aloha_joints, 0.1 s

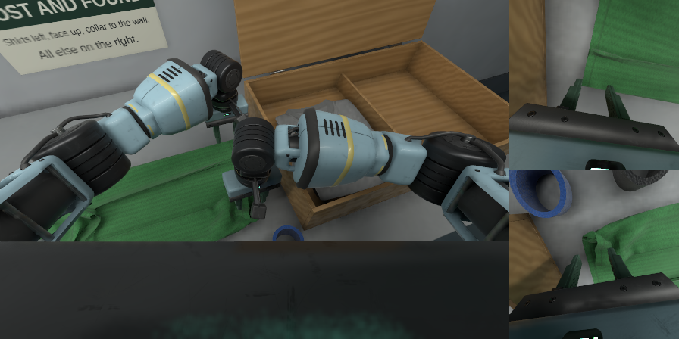R joints 82 14 -86 103 66 -91 67, 378 9 68, -1 4 -100, -35 94 4, 49. L joints 83 6 -68 53 58 -92 63, 587 79 60, -1 4 -100, -35 94 4, 44. Torso joints 474. Base. Head 0 57. Camera 137 0 580, 54 0 -84, 0 -100 0
[1.445, 0.106, -1.184, 0.930, 1.016, -1.599, 1.095, 0.40, 1.428, 0.248, -1.502, 1.793, 1.147, -1.584, 1.164, 0.45, 0.474, 0.000, 0.000, 0.000, -0.001, 0.999]

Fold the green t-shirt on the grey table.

[1.422, 0.055, -1.198, 0.833, 0.988, -1.541, 1.067, 0.40, 1.379, 0.263, -1.527, 1.751, 1.101, -1.522, 1.118, 0.45, 0.474, 0.000, 0.000, 0.000, -0.001, 0.998]
